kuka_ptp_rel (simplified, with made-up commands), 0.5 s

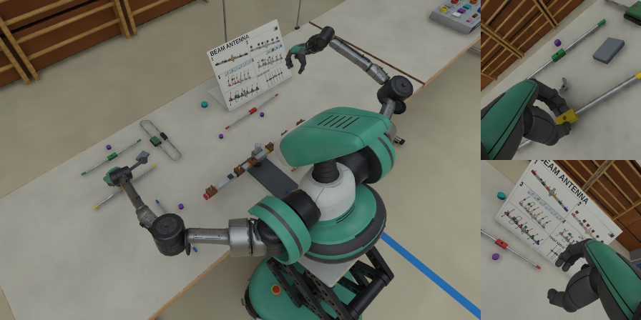R joints 125 77 -87 95 85 -75 18, 583 -409 242, 0 0 -100, 100 1 0, 39, tips 15 20 124, 23 74 125, 6 74 125, -10 40 66, -21 39 59. L joints 103 53 -98 58 86 -43 13, 720 428 20, 0 0 -100, -100 -7 0, 13, tips 15 -33 124, 24 -60 125, 7 -60 125, -10 -40 59, -21 -40 53. Torso joints 131. Base. Camera -137 523 1157, 45 -38 -81, -66 -75 -2

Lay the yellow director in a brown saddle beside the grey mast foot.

R: PTP_REL {A1 -0.05, A2 -0.03, A3 -0.03, A4 -0.04, A5 -0.01, A6 0.04, A7 0.00}
R: GRIP(39.6)
L: PTP_REL {A1 6.47, A2 6.25, A3 -1.41, A4 16.39, A5 -1.26, A6 -4.33, A7 1.45}
L: GRIP(0.6)
L: SET_ring({ring_x -0.4, ring_y -1.3, ring_z -2.2})
L: SET_little({little_x -0.5, little_y -1.5, little_z -2.0})
